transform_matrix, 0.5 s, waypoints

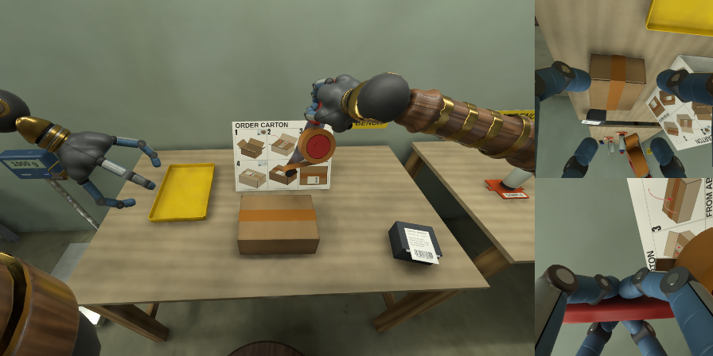R 740 -49 425, 84 26 -48, -47 79 -39, 17, tips 0 -18 175, 11 -6 172, -13 19 174, -23 8 177. L 469 421 304, 21 -57 -80, 48 77 -42, 99, tips 0 60 179, 60 0 179, 0 -59 179, -60 0 179. Base. Head 9 45. Camera 116 15 729, 70 11 -71, 16 -99 0
right matrix: -0.283 -0.469 0.836 0.740 -0.553 0.792 0.258 -0.049 -0.784 -0.390 -0.484 0.425; gripper: 0.017; thumb: 0.000 -0.018 0.175; index: 0.011 -0.006 0.172; middle: -0.013 0.019 0.174; ring: -0.023 0.008 0.177
left matrix: -0.852 0.480 0.208 0.469 0.295 0.769 -0.568 0.421 -0.432 -0.423 -0.797 0.304; gripper: 0.099; thumb: 0.000 0.060 0.179; index: 0.060 0.000 0.179; middle: 0.000 -0.059 0.179; ring: -0.060 0.000 0.179
base: 0.000 0.000 0.000
head: 0.163 0.779

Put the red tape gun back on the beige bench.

right matrix: -0.647 -0.245 0.722 0.734 -0.132 0.969 0.211 -0.131 -0.751 0.041 -0.659 0.415; gripper: 0.002; thumb: 0.001 0.003 0.160; index: -0.016 0.005 0.150; middle: -0.007 -0.012 0.151; ring: 0.013 -0.006 0.152
left matrix: -0.852 0.480 0.207 0.470 0.295 0.769 -0.568 0.421 -0.432 -0.423 -0.797 0.303; gripper: 0.100
